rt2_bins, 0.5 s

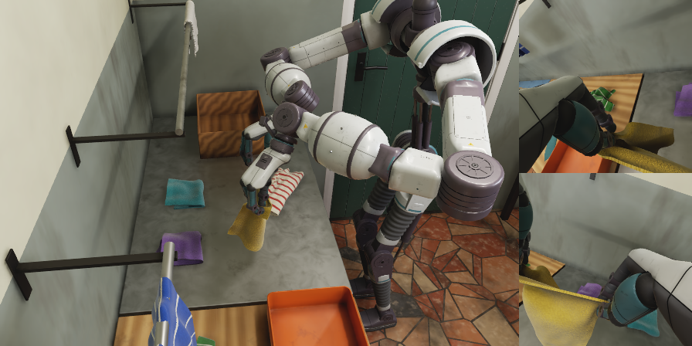R 579 227 1092, 19 27 -94, 98 2 20, 0, tips 23 47 154, 30 66 155, 6 60 155. L 586 425 1102, -1 0 -100, -73 -69 1, 0, tips 22 -43 154, 34 -62 155, 6 -64 154. Base. Camera 666 1351 1913, -7 -79 -60, -100 10 -1

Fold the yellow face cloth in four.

0 128 128 129 128 127 130 255 128 128 128 128 128 128 128 128 128 128 128 127 128 127 127 255 128 128 128 128 128 128 128 128 128 128 128 128
